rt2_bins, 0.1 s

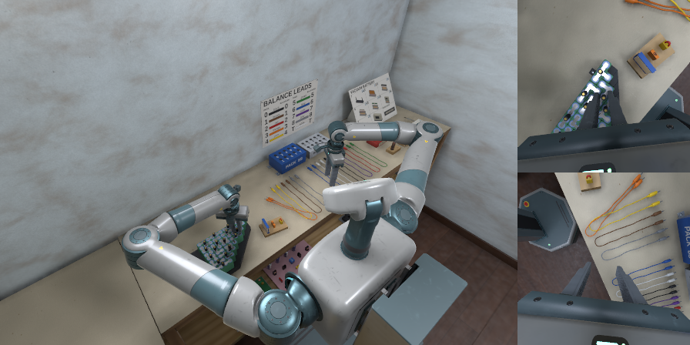R 451 -396 188, 0 0 -100, 87 -50 0, 60. L 554 69 88, 12 -12 -99, -71 -71 0, 20. Base. Camera -139 413 1093, 61 -43 -66, -60 -80 -5

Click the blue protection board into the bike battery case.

0 128 128 128 128 128 128 136 128 128 132 128 128 128 204 128 128 128
